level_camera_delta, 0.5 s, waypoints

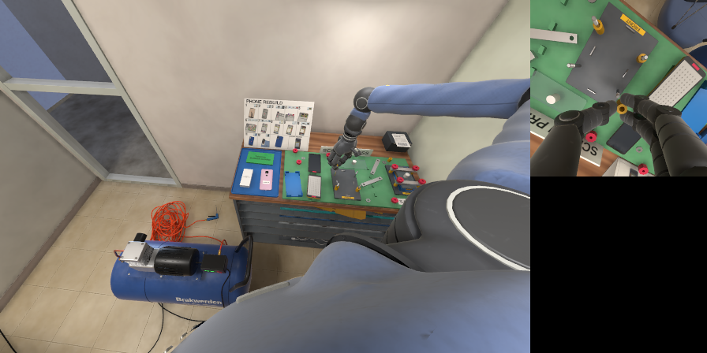R 370 764 670, 0 100 0, -91 0 -41, 3, tips 0 -13 177, 15 12 178, -15 13 178. Base. Head -28 52. Camera 877, 0 79 61, 100 0 0

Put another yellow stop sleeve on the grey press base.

R509506494500500500497t500510496i500492497m500492497 B500500500 E500500
